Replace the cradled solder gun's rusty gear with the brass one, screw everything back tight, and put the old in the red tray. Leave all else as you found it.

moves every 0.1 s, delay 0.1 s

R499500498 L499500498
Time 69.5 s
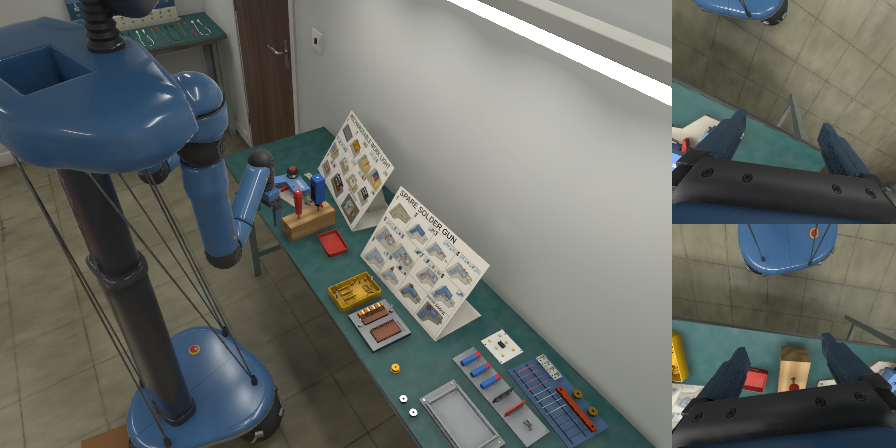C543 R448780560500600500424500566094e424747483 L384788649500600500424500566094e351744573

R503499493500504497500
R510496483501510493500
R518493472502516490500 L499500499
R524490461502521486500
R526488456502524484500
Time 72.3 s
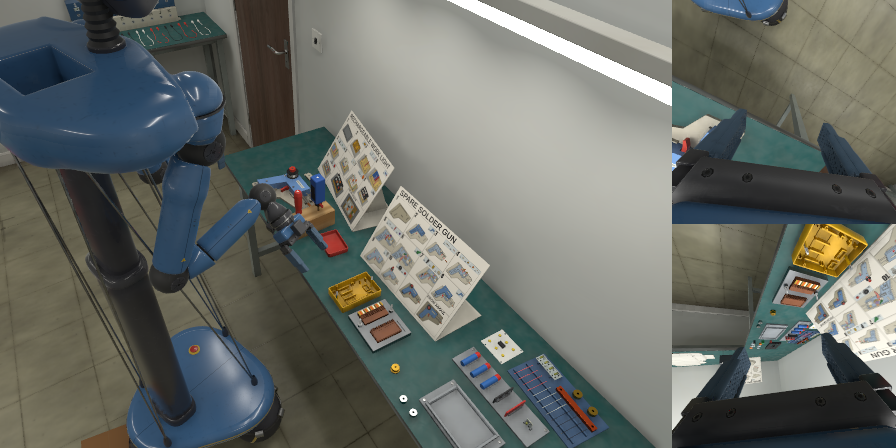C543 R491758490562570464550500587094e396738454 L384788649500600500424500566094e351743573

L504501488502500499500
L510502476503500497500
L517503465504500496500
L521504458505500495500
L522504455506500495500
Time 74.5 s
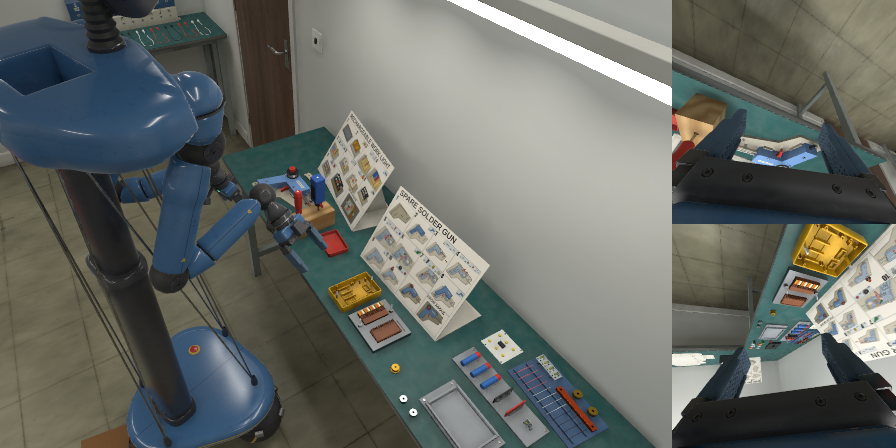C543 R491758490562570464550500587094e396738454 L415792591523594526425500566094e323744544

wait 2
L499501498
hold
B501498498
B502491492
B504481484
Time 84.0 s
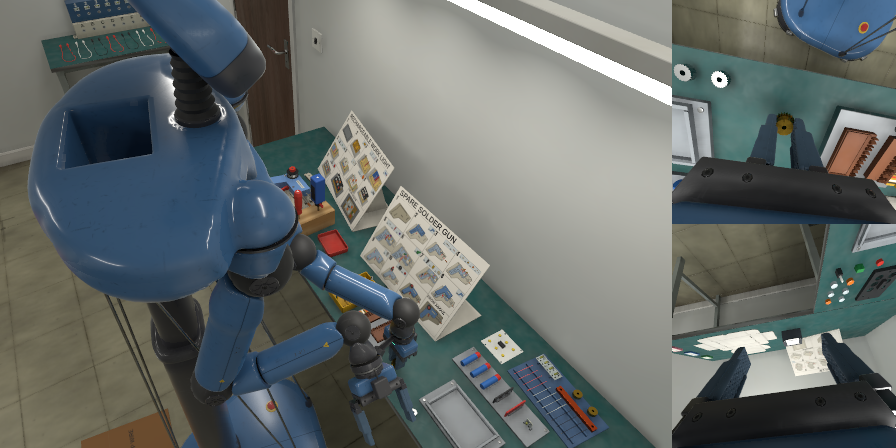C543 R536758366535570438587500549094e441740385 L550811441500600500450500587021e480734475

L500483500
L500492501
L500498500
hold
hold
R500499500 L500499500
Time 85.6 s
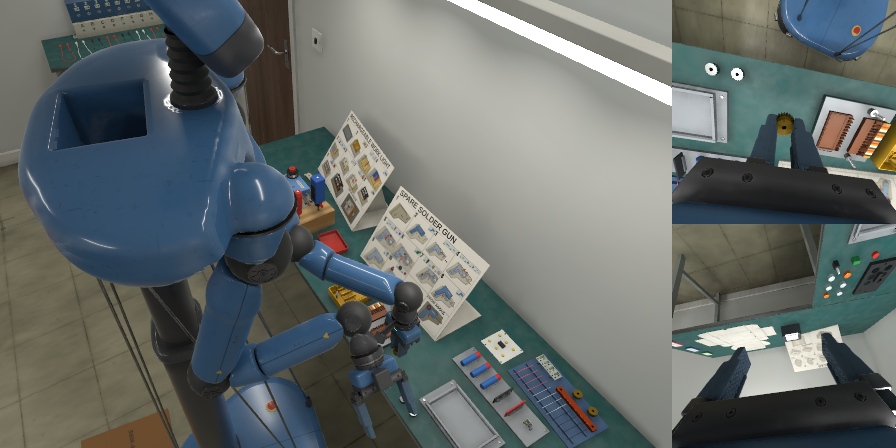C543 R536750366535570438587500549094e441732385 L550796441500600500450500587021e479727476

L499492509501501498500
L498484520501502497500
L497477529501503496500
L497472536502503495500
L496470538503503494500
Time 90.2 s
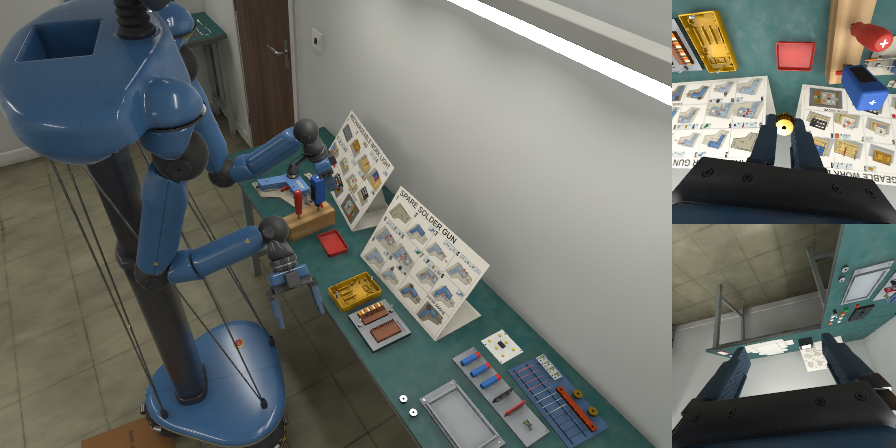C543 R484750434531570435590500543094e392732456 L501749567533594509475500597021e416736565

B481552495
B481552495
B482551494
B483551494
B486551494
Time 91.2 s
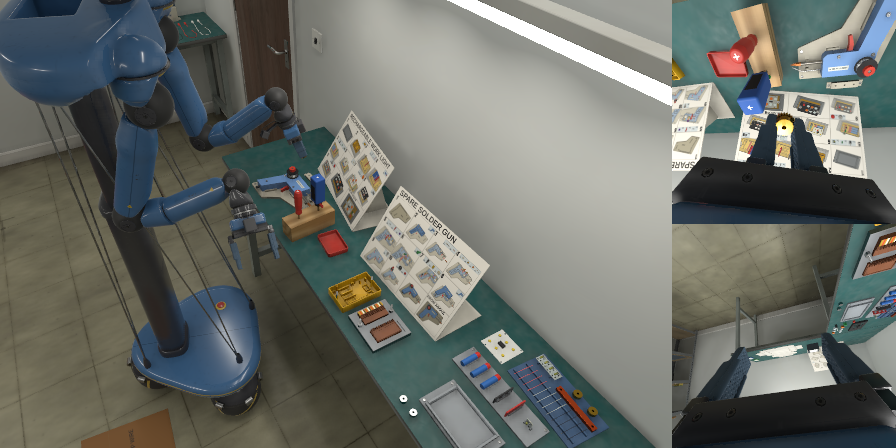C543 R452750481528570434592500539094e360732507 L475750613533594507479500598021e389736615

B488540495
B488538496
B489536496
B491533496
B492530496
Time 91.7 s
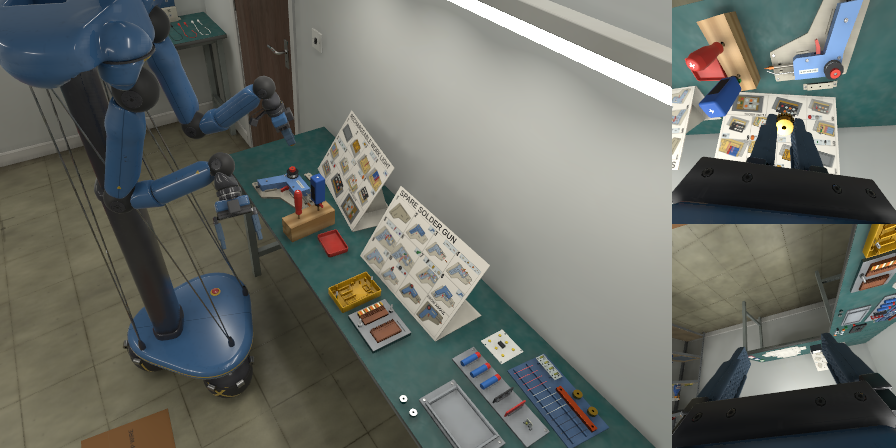C543 R439750497527570434593500537094e348732528 L465749629534594507481500598021e379736635

B492527497
B493524497
B494521497
B494518498
B495514499
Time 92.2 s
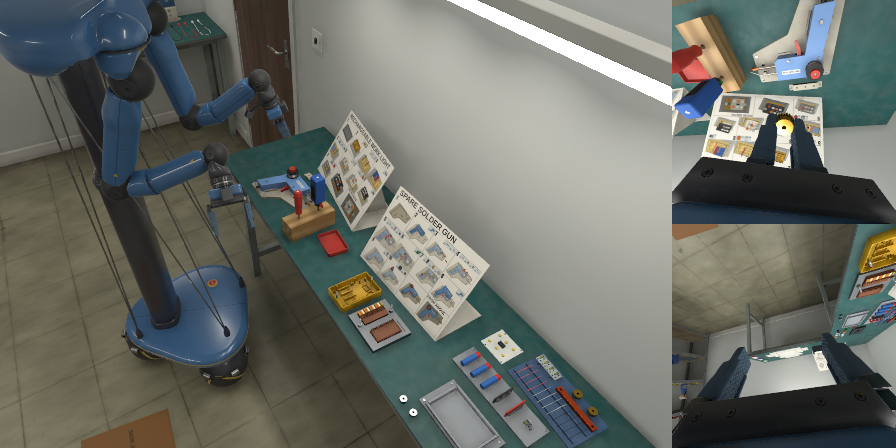C543 R431750510526570433593500536094e340732542 L459749642534594506482500598021e373736648

B497511499
B498507499
B499504499
hold
hold
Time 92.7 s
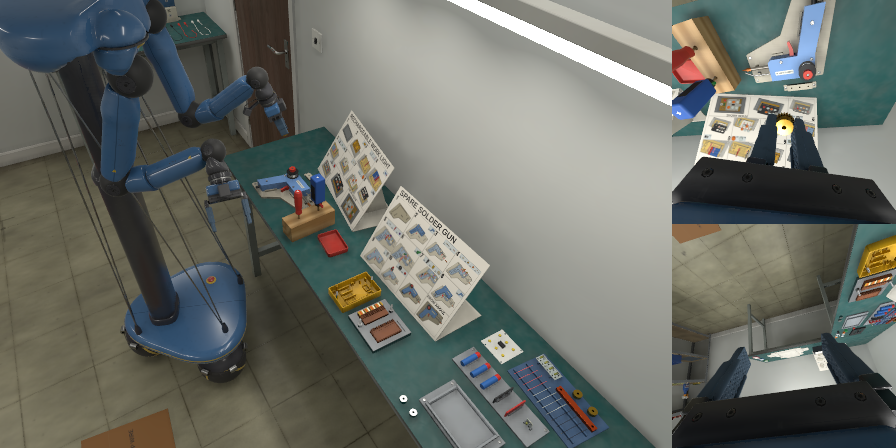C543 R429750514526570433593500536094e338732546 L457749646534594506482500598021e371736653

hold
hold
hold
R507501510501494503477 L499511498500497500500
R515503521501488506500 L498525495500494501500
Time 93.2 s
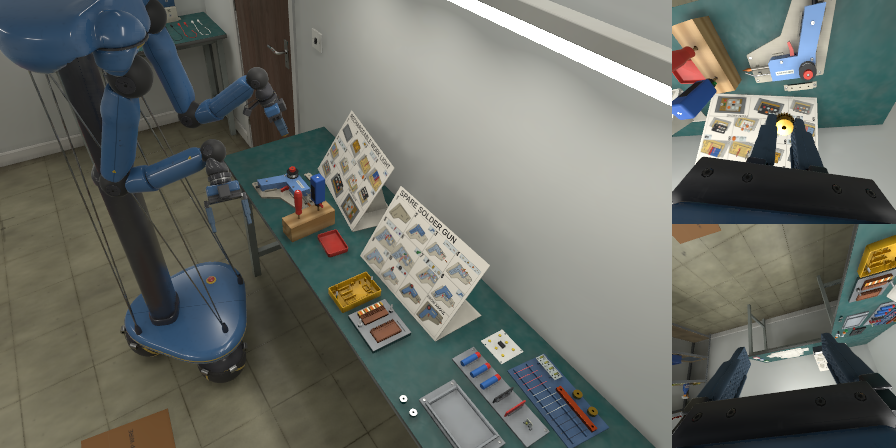C543 R429750515526570434593500537094e338732547 L457749645534594506482500598021e371736653

R523505530502483509500 L496537491499492502500
R529507536504479511500 L496545489499490501500
R531507540506477511500 L496549489499489501500
R529506542506476511500 L496549489499488501500
R528505543506476512500 L495549489500488501500
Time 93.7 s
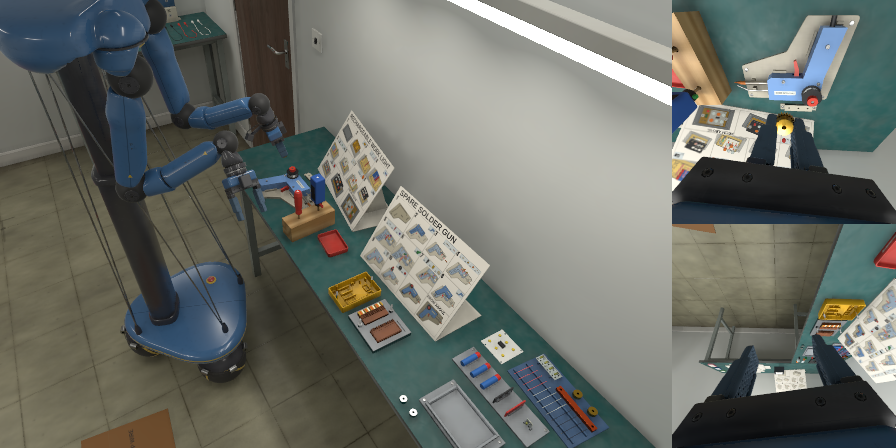C543 R443753533534579450572512568071e350736544 L455773640529595511464500593021e364737653

R528504543506476512500 L495547489500489501500
R528504543506475511500 L496537492499492501500
R528504543506474511500 L498524494499495500500
R527504542506475512500 L499512497500497500500
R527504542505475511500 L499503499
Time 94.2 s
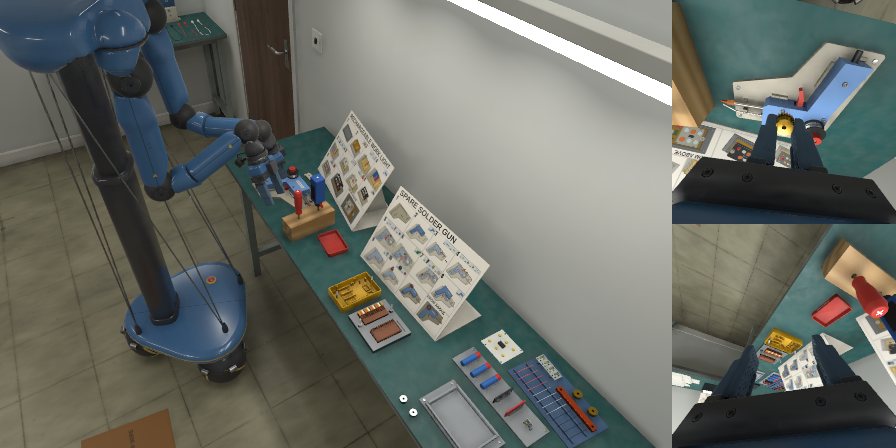C543 R459755557533591474529516594071e369738549 L453793635526595515450500586021e363737652

R528503541505474511500
R528503540504475512500
R529503539503475511500
R528504539503475512500
R527504539503476513500
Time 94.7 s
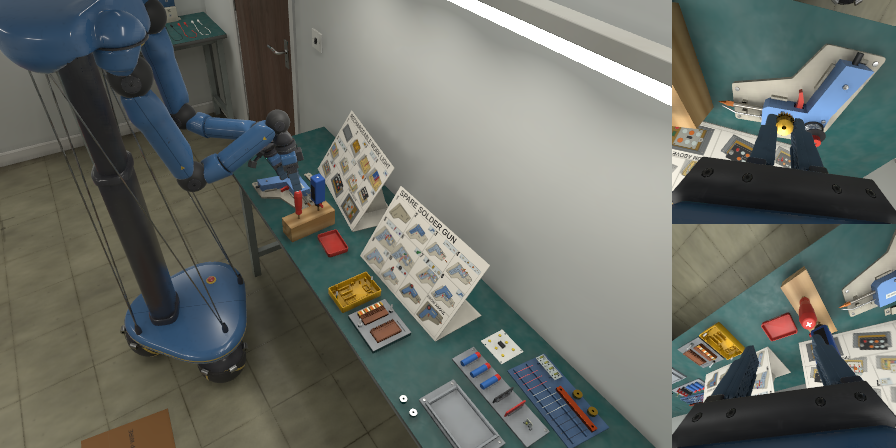C543 R474758580519598494479510597071e392735558 L453793635526595515449500586021e363737652

R525503537502477513500
R519502529502482510500
R512501520501488507500
R505501510500494504500
R501500503500498501500
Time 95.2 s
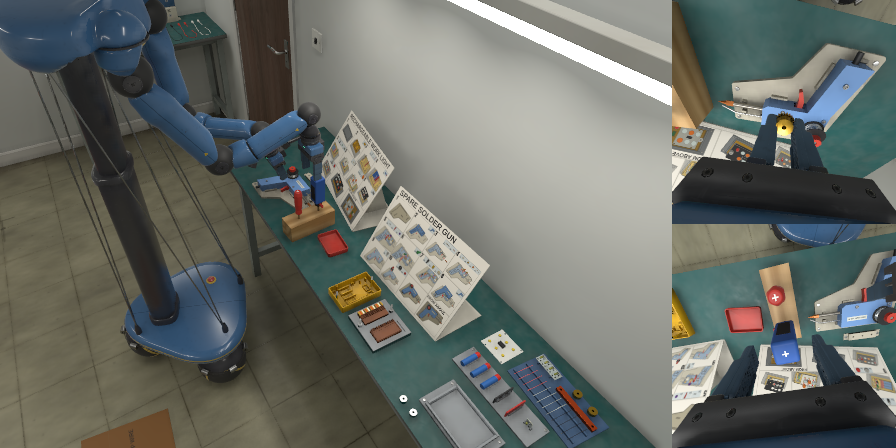C543 R485759596500600500446501584071e413726567 L454793635525595515449500586021e363737652

hold
hold
hold
hold
hold
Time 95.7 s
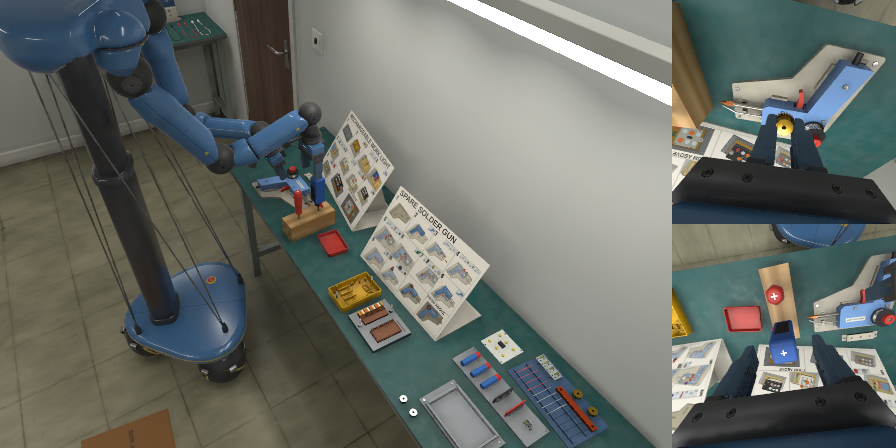C543 R485759596500600500446500584071e414725567 L453793635526595515449500586021e363737652

hold
R500499499
R501498500
R501498500
hold
hold
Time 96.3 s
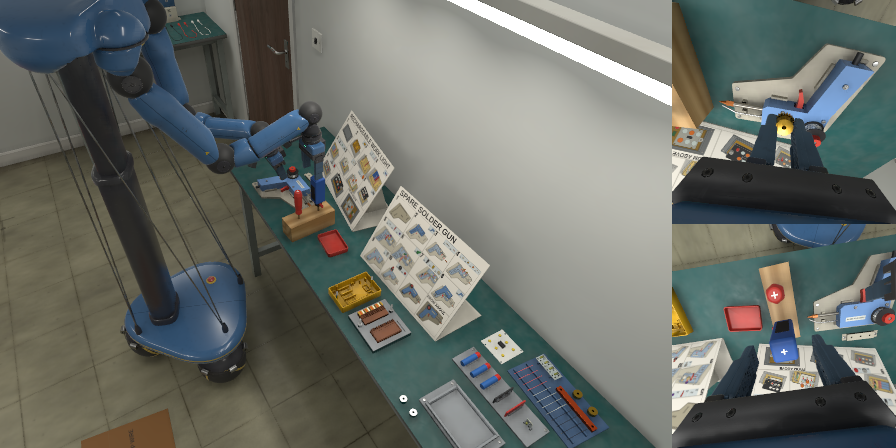C543 R485759596500600500446500584071e414725567 L453793635526595515449500586021e363737652

L500508490497500504500
L499518480494500509500
L495527472492501513500
L493532469491501515500
L494534475492500513500
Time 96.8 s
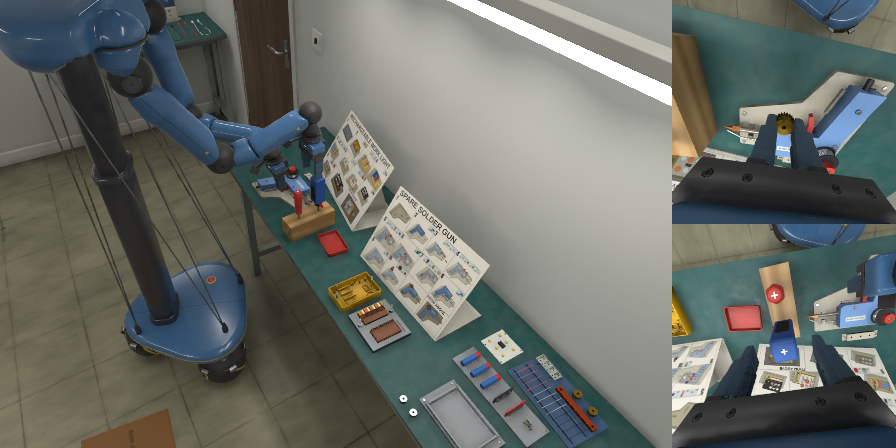C543 R485759596500600500446500584071e414725567 L452801628514599508450500587021e369736650

L495533484495500508500
L497528493497500504500
L498521498
L499514500
L500508500500500499518
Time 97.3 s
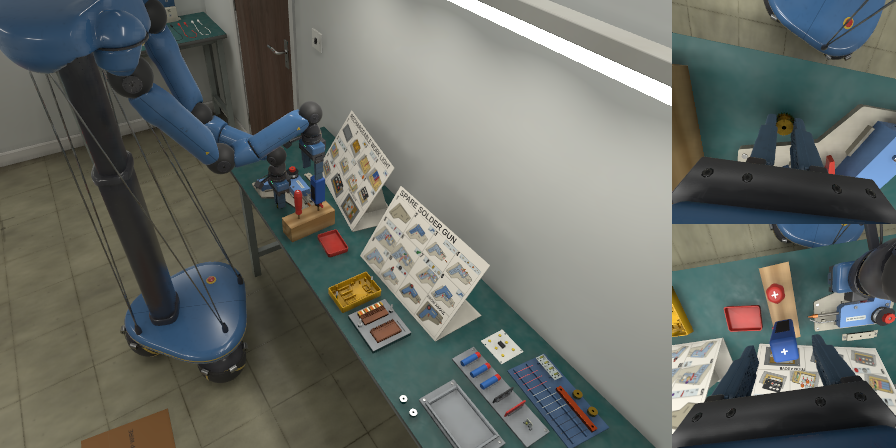C543 R485759596500600500446500584071e414725567 L450818620499600500450500587021e379733646

L500503500
L500501500
hold
hold
hold
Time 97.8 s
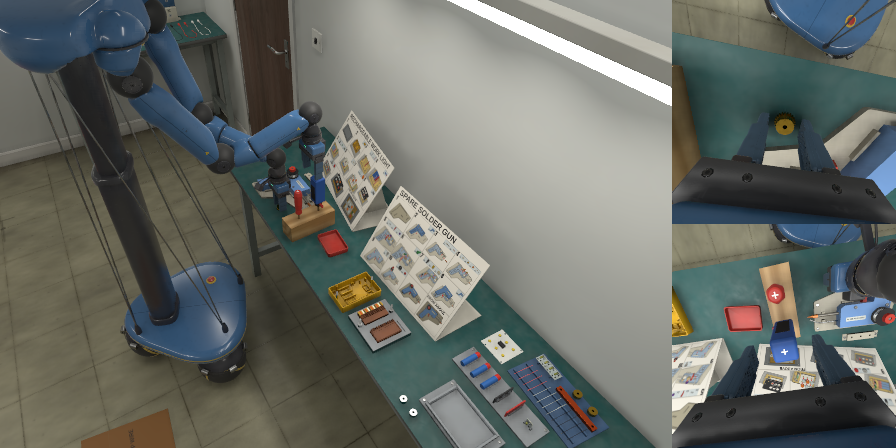C543 R485759596500600500446500584071e414725567 L451820620500600500450501587039e380733646

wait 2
R506507503501499500500
R512516505
R511523505500499500500
R506528503
R501531502
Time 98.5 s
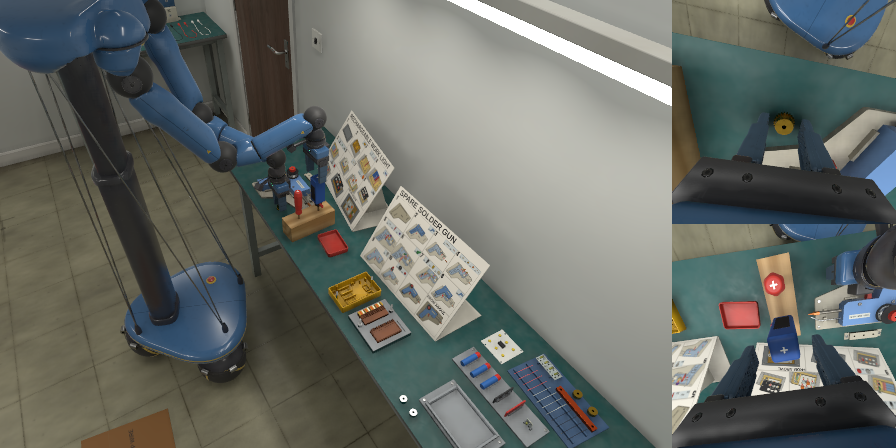C543 R489765597500600500445500583071e416724568 L451820620500600500450500587039e380733646

R499531501
R499528500
R500525500
R500519500
R500513500
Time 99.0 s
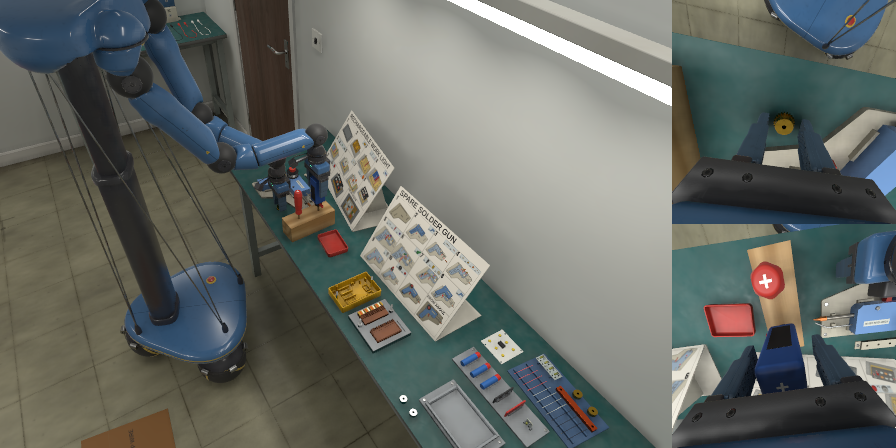C543 R489782598500600500445500583071e415724568 L451820620500600500450500587039e380733646

R500507500
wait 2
R500499500500500500460
R500499500500500500460
R500500500500500500460
hold
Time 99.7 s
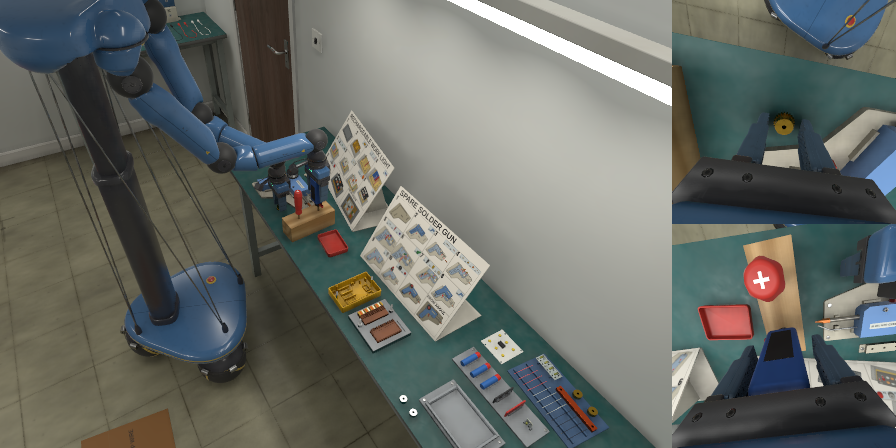C543 R489785598500600500445500583071e415724568 L451820620500600500450500587039e380733646

hold
R500499500500500500460
R500499500500500500460
R500499500500500500490
R500499500500500500490
R500499500500500500490
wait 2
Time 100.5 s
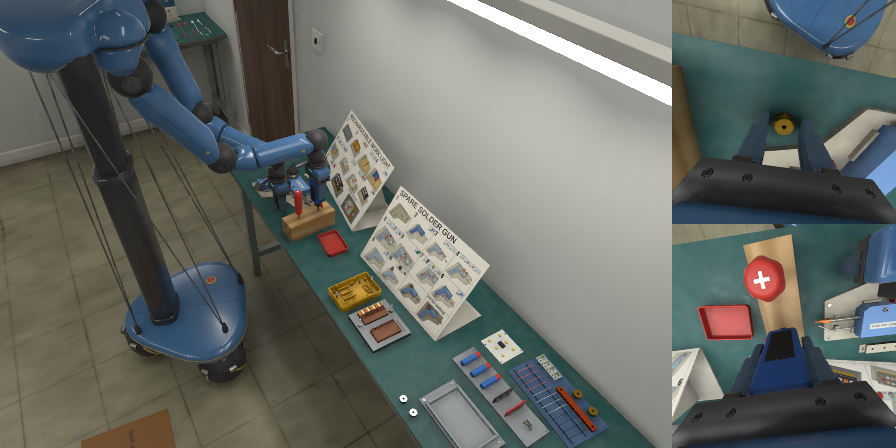C543 R489785598500600500445500583046e415725568 L451820620500600500450500587039e380733646

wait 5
R500498501
hold
hold
R500499500
R500497500
R500490500
R500482500
R500473500
R500466500
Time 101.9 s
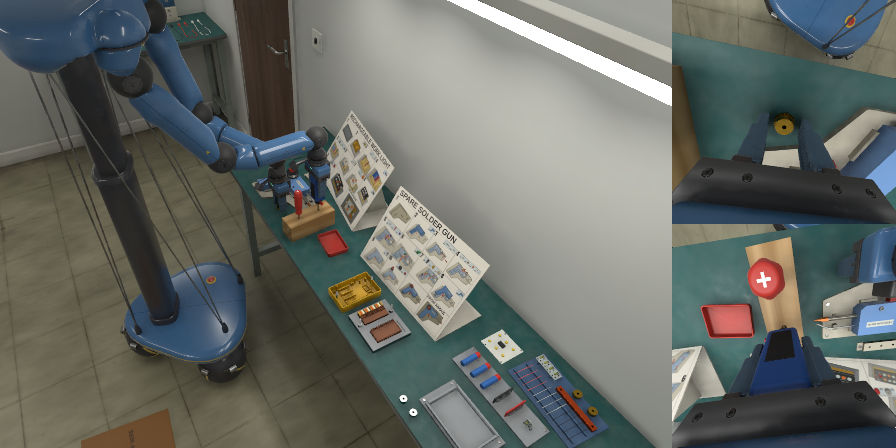C543 R489781598500600500445500583046e415724568 L451820620500600500450500587039e380733646

R500461500
R500461500
R500469500
R499479500
R500489500
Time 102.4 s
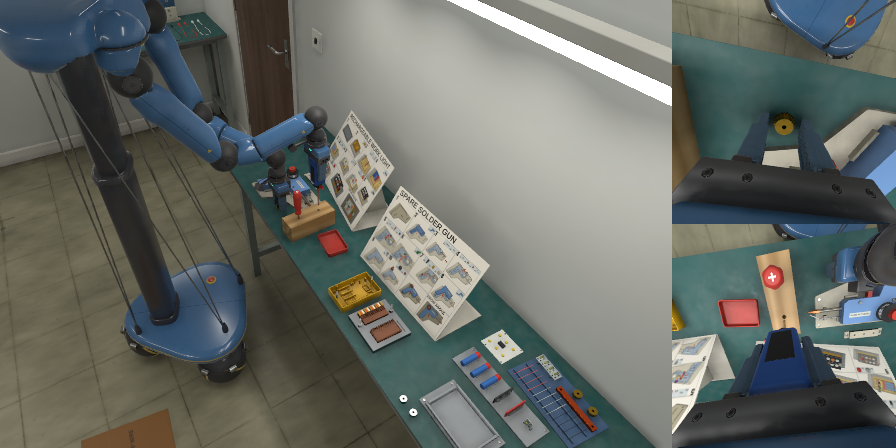C543 R489763598500600500445500583046e417723568 L451820620500600500450500587039e380733646

hold
R500499500
hold
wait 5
L500492500
L500483500500502500500
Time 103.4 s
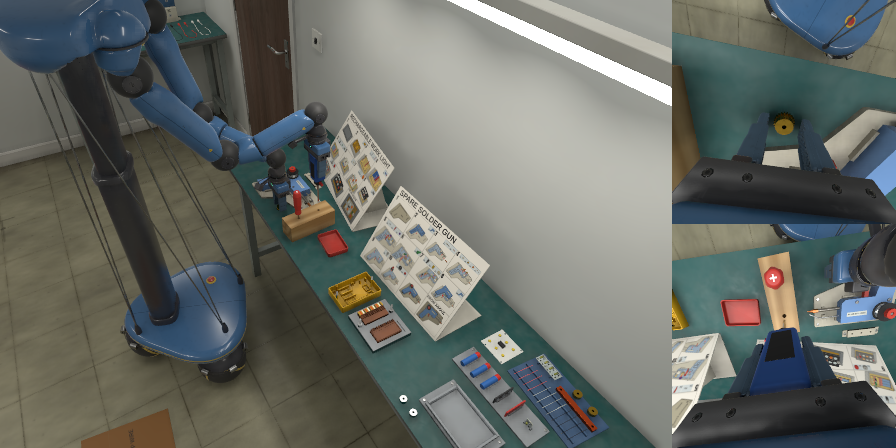C543 R489760598500600500445500583046e418723569 L451820620500600500450500587039e380733646

R499499500 L499479500500514500500
L499478500500527500500
L500480500500536500500
L500482500500541500500
L500484502500543500500
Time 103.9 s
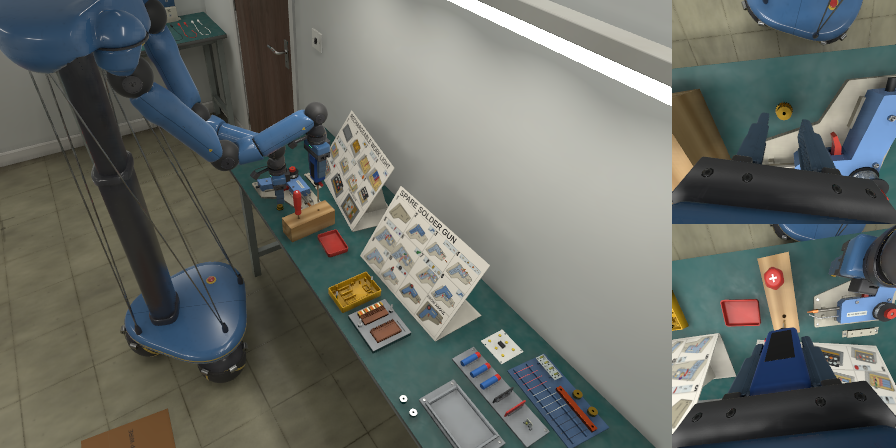C543 R489760598500600500445500583046e417723569 L451809620500600500484501599039e377734647

L501485505500543500500
L502487510500542500500
L503489515501543500500
L505492520501543500500
L506494525500543500500
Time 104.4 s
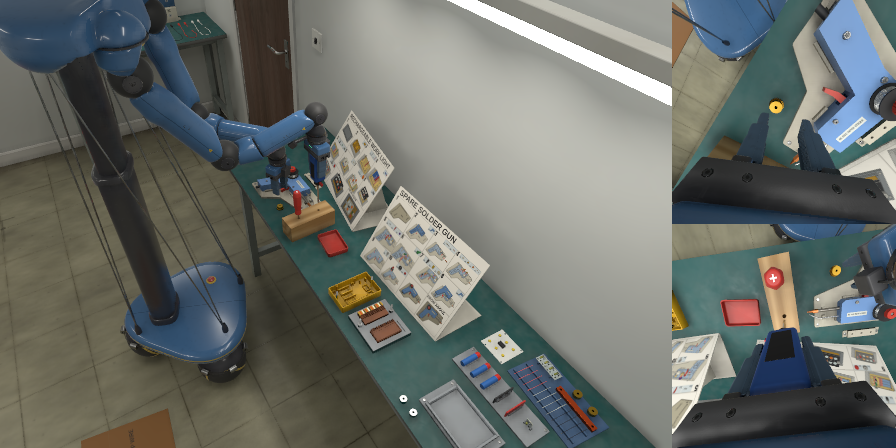C543 R489760598500600500445500583046e417723569 L452801624500600500561500579039e375735648

L507495528500543500500
L507497530500543500500
L508497530500543500500
L508496530500543499500
L508496530501542499500
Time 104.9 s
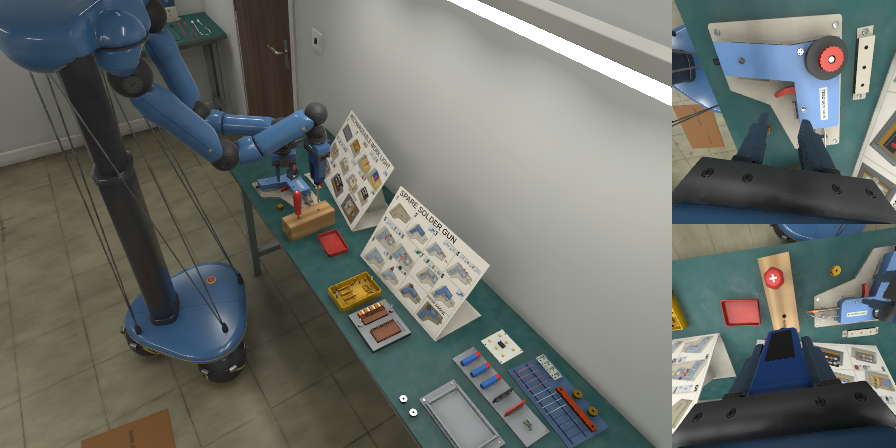C543 R489760598500600500445500583046e417723569 L456799640500600499600501509039e377735652

L507496531501542500500
L507497531500543500500
L507497529500542500500
L506497523501533499500
L504498516500523499500
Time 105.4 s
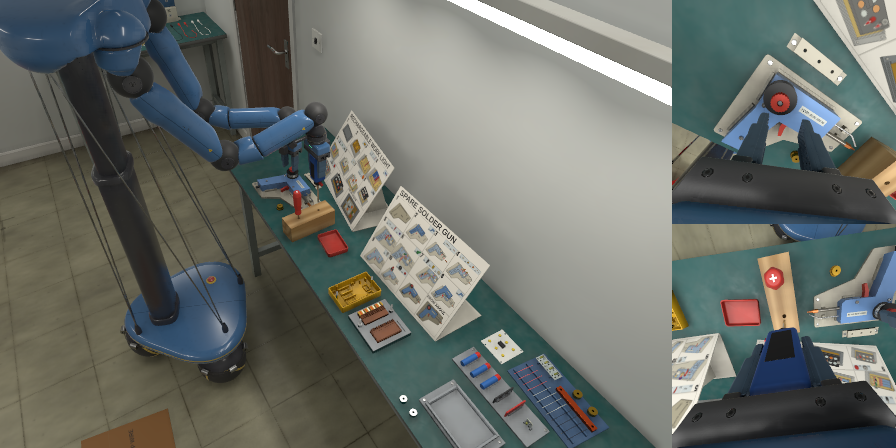C543 R489760598500600500445500583046e417723569 L460797656499600499575500434039e380734656

L501499508500512500500
hold
hold
hold
hold
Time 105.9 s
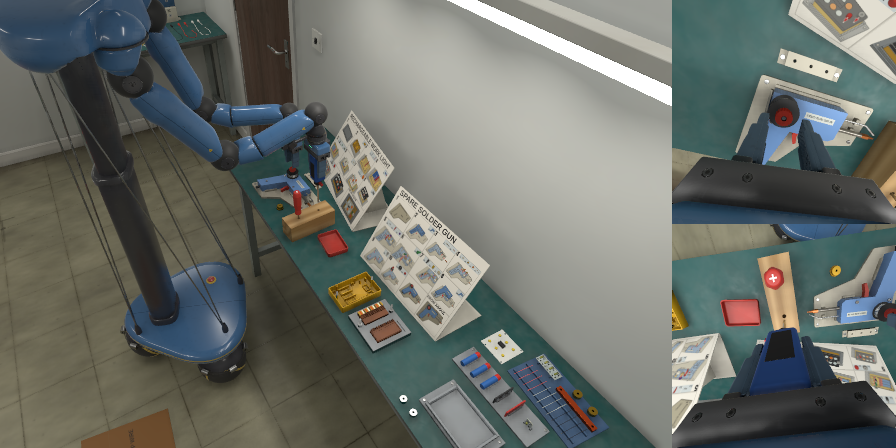C543 R489760598500600500445500583046e417723569 L461797661500600500560500420039e381733657

L500511499500500500495
L500521499
L500520499
L500514500500500499480
L499508500
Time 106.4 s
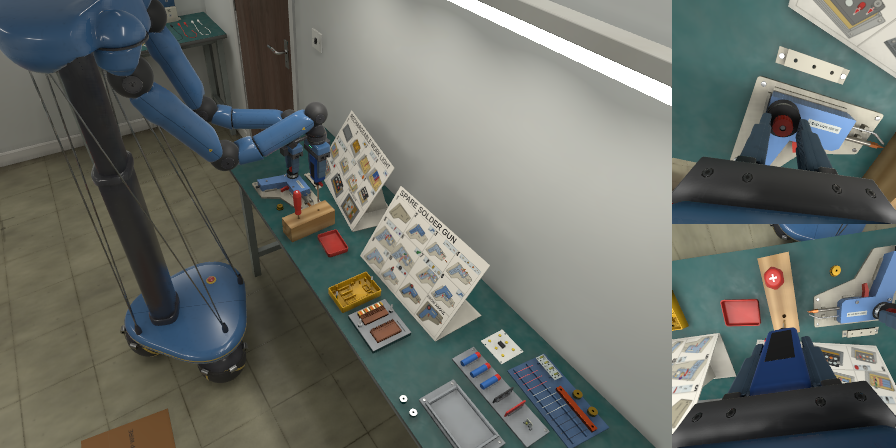C543 R489760598500600500445500583046e417723569 L461804660500600500559500420028e382733657

hold
hold
L500504499500496500500
L500504499500476500500
L500504499499455500500
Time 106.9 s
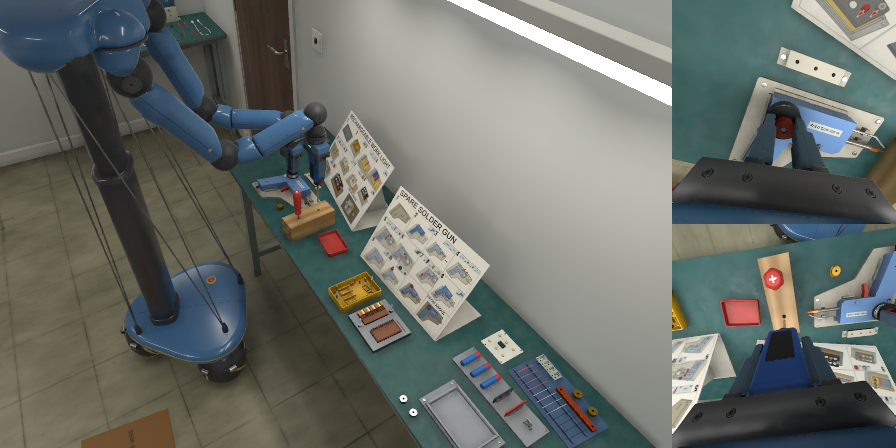C543 R489760598500600500445500583046e417723569 L461805661500600500565500424024e382733657

L499503499499446500500
L500503499499444500500
L500503498499443500500
L500503498499443500500
L500503498499444500500
